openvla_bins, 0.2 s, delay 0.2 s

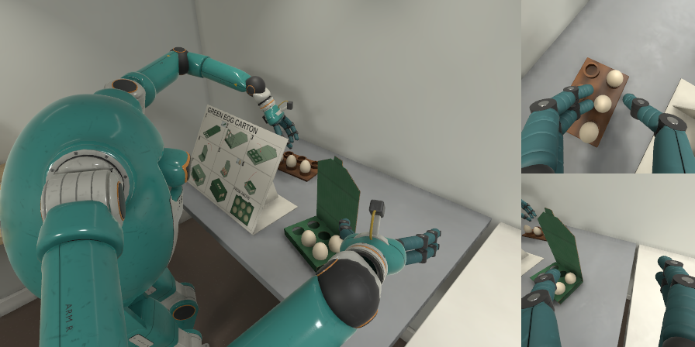R 222 103 541, 54 -13 83, 84 10 -53, 126, tips 0 -75 145, 12 74 147, -12 74 146. L 113 -119 1131, 56 78 28, -34 52 -78, 39, tips 0 29 146, 12 -27 147, -12 -27 147. Base. Camera 644, -6 -84 -54

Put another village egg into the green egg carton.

128 128 128 128 128 128 255 128 128 128 128 128 128 128 128 128 128 129 129 128 128 128 79 128 128 128 128 128 128 128 128 128 128 128 128
